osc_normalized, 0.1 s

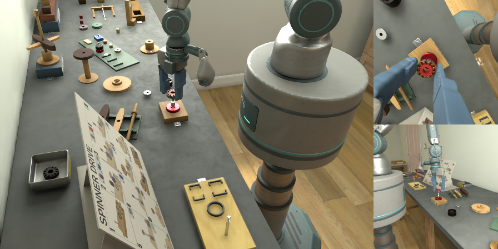R 366 -88 87, -1 0 -100, -69 72 1, 39. Base. Camera 501 797 704, -14 -76 -64, -99 17 2

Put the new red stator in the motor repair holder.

[-0.002, 0.001, 0.004, 0.005, 0.006, -0.010, 0.99, 0.000, 0.000, 0.000]
